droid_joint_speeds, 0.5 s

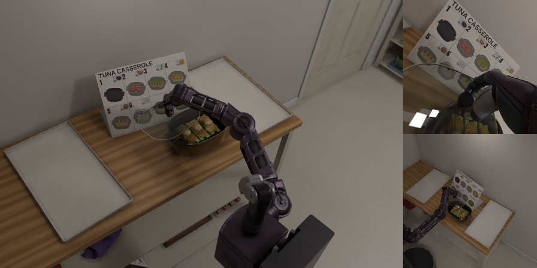R joints 113 26 -107 54 81 -73 51, 681 -215 184, 0 0 -100, 92 -39 0, 30, tips 11 17 104, 20 59 106, 5 59 106, -9 36 47, -18 35 42. Torso joints 566. Base. Camera -234 590 1398, 45 -50 -74, -69 -72 6

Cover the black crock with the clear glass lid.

[-0.02, -0.03, 0.00, -0.05, 0.01, 0.00, -0.02, 0.82, 0.002, 0.001, 0.000, 0.000, 0.000, 0.000, 0.000, 0.000, 0.000, 0.000, 0.000, 0.000, 0.000, 0.000, 0.000, 0.000, -0.075, -0.013, -0.326]
